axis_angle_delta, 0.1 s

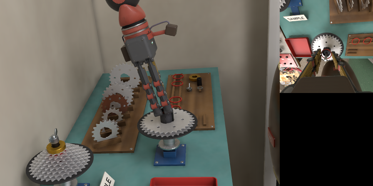R 477 38 149, -24 12 -96, -12 -99 -10, 40. Base. Camera 446 867 577, 9 -90 -43, -99 -4 -12

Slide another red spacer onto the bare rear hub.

position: -0.3 0.0 -0.2; rotation: 0.01 -1.00 0.00 1.7; gripper: 3.4
